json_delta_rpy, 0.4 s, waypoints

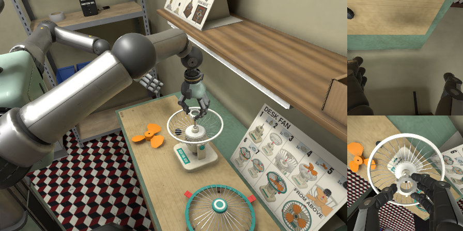R 622 5 270, -1 1 -100, 73 -68 -1, 39, tips 0 -25 144, 23 22 145, 0 32 147, -23 18 145. L 572 376 256, 76 11 -64, -3 99 13, 126, tips 0 92 134, 23 -91 135, 0 -90 136, -23 -90 136. Base. Camera 310 -695 850, 24 75 -61, 92 -37 -10

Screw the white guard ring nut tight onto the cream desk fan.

{"right": {"position": {"x": -2.1, "y": 0.5, "z": -21.0}, "rotation": {"roll": -0.1, "pitch": -0.1, "yaw": 0.0}, "grip": 0.19, "thumb": {"thumb_x": 0.0, "thumb_y": 18.8, "thumb_z": -6.7}, "index": {"index_x": 0.0, "index_y": -10.6, "index_z": -2.8}, "middle": {"middle_x": 0.0, "middle_y": -24.4, "middle_z": -7.0}, "ring": {"ring_x": 0.0, "ring_y": 3.3, "ring_z": 1.5}}, "left": {"position": {"x": 0.5, "y": 0.7, "z": -0.6}, "thumb": {"thumb_x": 0.0, "thumb_y": 0.4, "thumb_z": -0.2}, "index": {"index_x": 0.0, "index_y": 0.2, "index_z": -0.1}, "middle": {"middle_x": 0.0, "middle_y": -0.3, "middle_z": -0.2}, "ring": {"ring_x": 0.0, "ring_y": -0.9, "ring_z": -0.6}}}
